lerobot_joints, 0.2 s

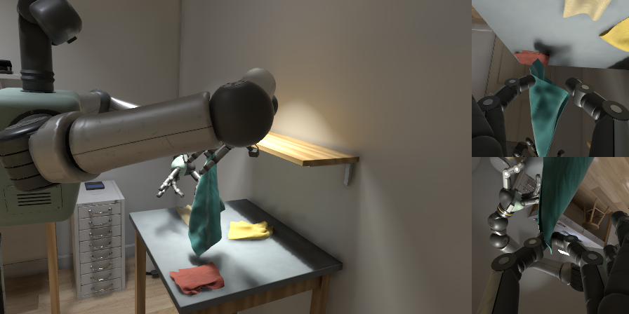R joints 109 37 -92 100 -49 49 -52, 479 26 357, -29 72 -63, -69 -62 -38, 0, tips 0 -8 146, 23 77 145, 0 7 148, -23 77 145. L joints 107 72 -119 107 -44 39 -43, 487 239 154, 1 -74 -67, 100 1 0, 37, tips 0 28 145, 23 -103 129, 0 -26 146, -23 -103 129. Torso joints 702. Base. Camera 136 -875 560, 42 88 -22, 91 -41 7
{"right_j1.pos": 108.9, "right_j2.pos": 37.1, "right_j3.pos": -91.5, "right_j4.pos": 99.6, "right_j5.pos": -49.3, "right_j6.pos": 48.9, "right_j7.pos": -52.4, "right_grip.pos": 0, "right_thumb_x.pos": 0.0, "right_thumb_y.pos": -8.3, "right_thumb_z.pos": 146.0, "right_index_x.pos": 23.0, "right_index_y.pos": 77.1, "right_index_z.pos": 144.8, "right_middle_x.pos": 0.0, "right_middle_y.pos": 7.4, "right_middle_z.pos": 148.3, "right_ring_x.pos": -23.0, "right_ring_y.pos": 77.3, "right_ring_z.pos": 145.0, "left_j1.pos": 107.5, "left_j2.pos": 72.2, "left_j3.pos": -119.2, "left_j4.pos": 107.4, "left_j5.pos": -43.9, "left_j6.pos": 38.6, "left_j7.pos": -43.1, "left_grip.pos": 29, "left_thumb_x.pos": 0.0, "left_thumb_y.pos": 28.2, "left_thumb_z.pos": 144.5, "left_index_x.pos": 23.0, "left_index_y.pos": -102.6, "left_index_z.pos": 129.2, "left_middle_x.pos": 0.0, "left_middle_y.pos": -26.4, "left_middle_z.pos": 146.3, "left_ring_x.pos": -23.0, "left_ring_y.pos": -103.0, "left_ring_z.pos": 128.9, "t1.pos": 702.0, "forward.pos": 0.0, "left.pos": 0.0, "turn_left.pos": 0.0}

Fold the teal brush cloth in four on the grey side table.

{"right_j1.pos": 113.5, "right_j2.pos": 33.5, "right_j3.pos": -95.0, "right_j4.pos": 97.6, "right_j5.pos": -51.8, "right_j6.pos": 51.2, "right_j7.pos": -60.4, "right_grip.pos": 0, "right_thumb_x.pos": 0.0, "right_thumb_y.pos": 19.9, "right_thumb_z.pos": 128.7, "right_index_x.pos": 23.0, "right_index_y.pos": 77.7, "right_index_z.pos": 144.7, "right_middle_x.pos": 0.0, "right_middle_y.pos": -34.2, "right_middle_z.pos": 118.8, "right_ring_x.pos": -23.0, "right_ring_y.pos": 78.1, "right_ring_z.pos": 144.9, "left_j1.pos": 107.5, "left_j2.pos": 72.2, "left_j3.pos": -119.2, "left_j4.pos": 107.4, "left_j5.pos": -43.9, "left_j6.pos": 38.6, "left_j7.pos": -43.1, "left_grip.pos": 29, "left_thumb_x.pos": 0.0, "left_thumb_y.pos": 28.2, "left_thumb_z.pos": 144.4, "left_index_x.pos": 23.0, "left_index_y.pos": -102.2, "left_index_z.pos": 129.6, "left_middle_x.pos": 0.0, "left_middle_y.pos": -27.1, "left_middle_z.pos": 146.3, "left_ring_x.pos": -23.0, "left_ring_y.pos": -102.2, "left_ring_z.pos": 129.6, "t1.pos": 702.0, "forward.pos": 0.0, "left.pos": 0.0, "turn_left.pos": 0.0}
